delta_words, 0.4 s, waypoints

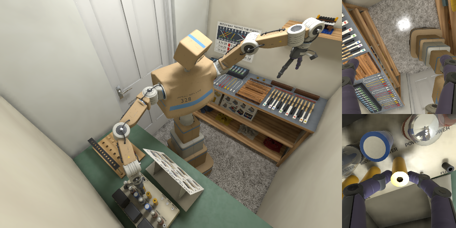R -270 1107 358, 0 100 2, -41 -2 91, 19, tips 0 -17 144, 0 19 145. L 623 580 798, 0 100 0, -88 0 -47, 126, tips 0 75 146, 0 -74 147. Base. Camera 1227, -5 74 67, 100 7 0

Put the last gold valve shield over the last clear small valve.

R right 0 open 6t500496500i500503500 L near 1 tipaway 0 B500500500
